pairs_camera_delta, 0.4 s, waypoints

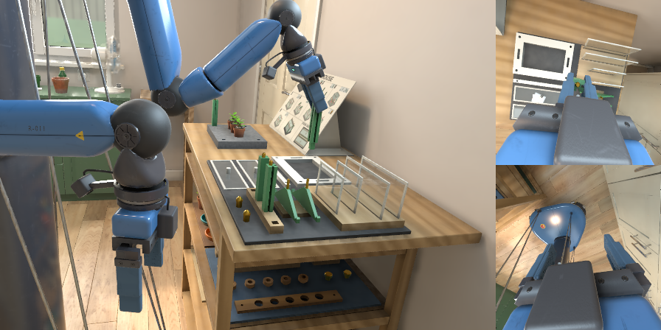R -152 165 551, -8 94 33, -5 33 -94, 94. L 173 -148 936, 41 82 41, 24 33 -91, 19. Base. Camera 393, 8 -94 -33

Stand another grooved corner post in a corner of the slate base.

R: position x=+0 y=+0 z=+0 | L: position x=+31 y=-55 z=+134 rotation rx=+0.2 ry=-0.1 rz=-0.2 grip=-19 | base forward=+0 left=+0 turn_left=+0.0
